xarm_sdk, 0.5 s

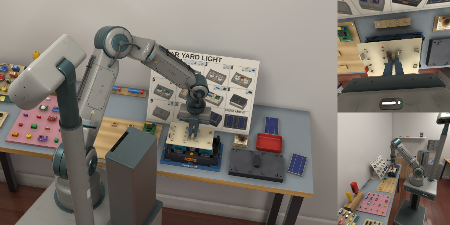R -139 -444 102, 0 1 -100, -95 -31 -1, 7. Base. Camera -643 791 1453, 32 -65 -69, -88 -47 3
arm.set_servo_cartesian([-139.1, -444.0, 102.1, -179.7, 0.4, -71.8])
arm.set_gripper_position(56)
base.move(0.0, 0.0, 0.0)

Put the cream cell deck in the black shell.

arm.set_servo_cartesian([-151.6, -444.5, 78.0, -179.9, 0.4, -71.8])
arm.set_gripper_position(0)
